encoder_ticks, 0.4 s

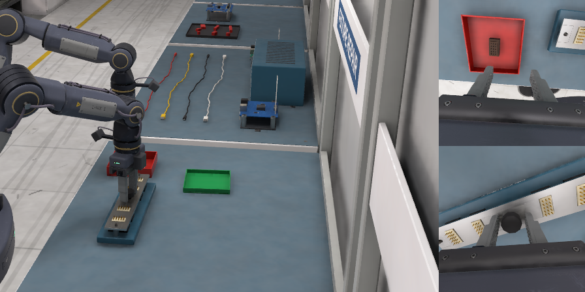R joints -26 39 3 83 -21 69 65, 484 -27 62, 0 0 -100, 46 89 0, 41. L joints -13 21 -7 85 -18 77 -2, 478 229 127, 0 0 -100, -21 -98 0, 60. Torso joints 416. Camera 470 -1727 886, 13 92 -38, 99 -13 3
1754,2488,2079,2995,1813,2834,2788,41,1901,2286,1964,3018,1846,2921,2027,60,416

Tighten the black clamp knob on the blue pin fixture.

1842,2497,2214,2995,1730,2858,2270,41,1901,2287,1963,3019,1846,2920,2027,60,417
